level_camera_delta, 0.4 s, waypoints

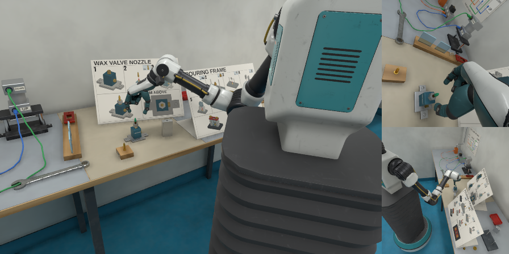R -195 426 920, -9 100 4, -100 -9 -4, 29, tips 15 15 124, 16 76 125, 6 43 74, -10 40 66, -21 39 60. Base. Camera 1382, 2 47 88, 100 -5 0

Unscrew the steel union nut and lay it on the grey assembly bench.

R491536506495499490494t500508499i501492499m500500500r500500499l500500500 B500500500
